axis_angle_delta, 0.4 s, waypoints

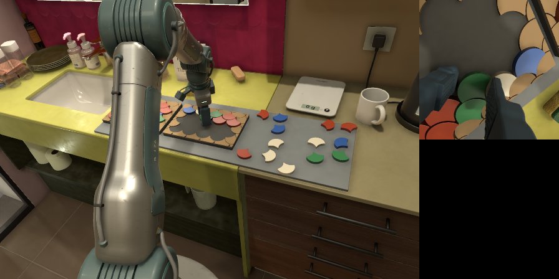R 669 193 863, 22 15 -96, 78 56 27, 41. Base. Camera -76 -242 1500, 65 37 -67, 40 -91 -12

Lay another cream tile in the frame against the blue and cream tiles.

position: -0.1 0.2 0.6; rotation: 0.55 -0.81 -0.19 0.1
base: 0.0 0.0 0.0
